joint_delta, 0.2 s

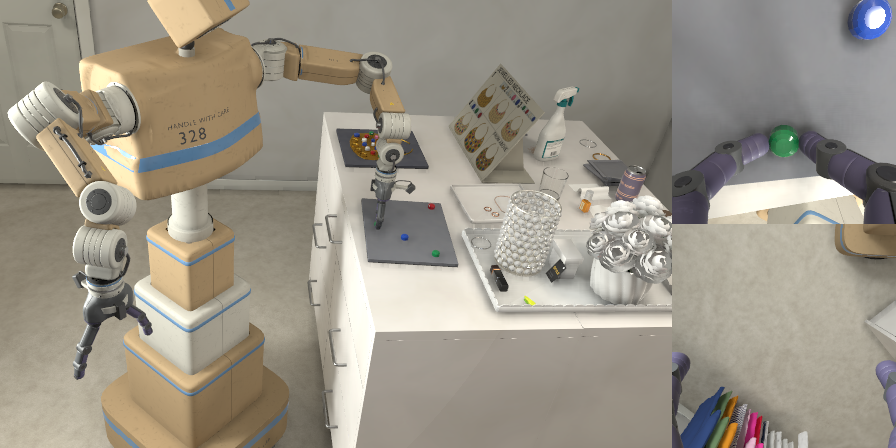R joints -47 138 11 79 -49 38 30, 405 -526 176, 0 0 -100, 0 100 0, 126, tips 0 -74 146, 0 74 147. L joints 88 48 -109 90 -69 -2 -103, 392 370 28, 0 0 -100, 57 -82 0, 20, tips 0 18 146, 0 -18 147. Torso joints 621. Base. Camera 1188 -994 1071, -47 68 -56, 78 62 9

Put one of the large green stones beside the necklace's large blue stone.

R500500500500500500500500 L510508503512489503504484t500498499i500503499 B500500500
